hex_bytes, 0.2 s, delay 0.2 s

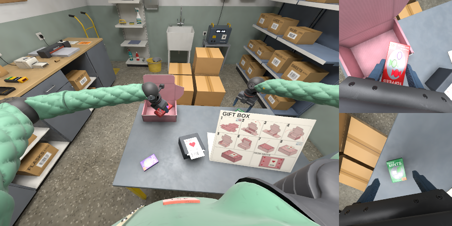R 532 615 613, 0 100 0, 61 0 -79, 90. L -41 531 522, 27 91 32, 76 0 -64, 54. Base. Head -13 47. Camera 674, 0 74 68, 100 0 0

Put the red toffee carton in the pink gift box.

8008008008008008002F78A17A68488B37EE662876800800800800800
